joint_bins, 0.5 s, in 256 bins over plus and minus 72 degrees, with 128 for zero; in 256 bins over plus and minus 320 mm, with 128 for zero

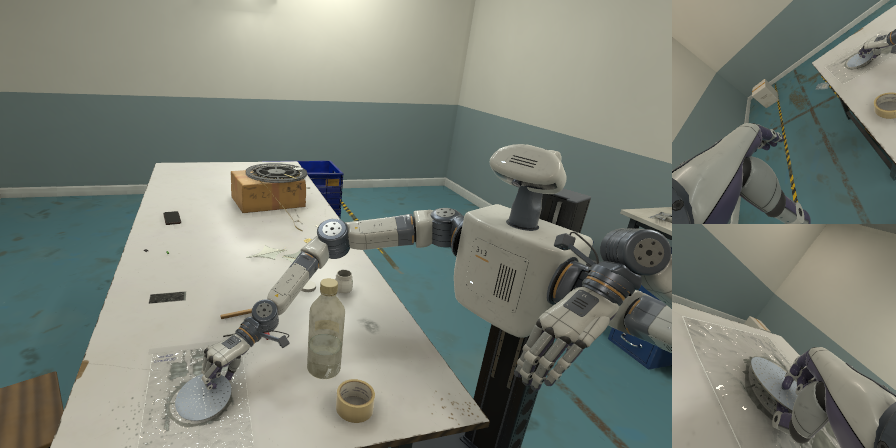R joints 78 40 -107 60 -10 -6 107, 794 -283 15, 48 12 -87, 84 22 49, 4, tips 15 30 108, 19 54 105, 6 46 63, -10 43 56, -22 42 51. L joints 116 73 -73 119 95 -93 38, 439 301 361, 0 0 -100, -99 17 0, 96, tips 15 12 123, 21 -105 124, 4 -106 125, -12 -107 122, -28 -104 102. Torso joints 587. Base. Camera 1079 534 822, -57 -73 -38, -80 59 6

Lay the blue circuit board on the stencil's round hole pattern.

135 129 116 131 136 128 129 214 129 110 132 127 144 136 128 128 131 128 128 131 128 128 130 128 127 128 127 127 128 128 255 128 128 128 128 128 128 128 128 128 128 128 128 128 128 128 128 128 128 128
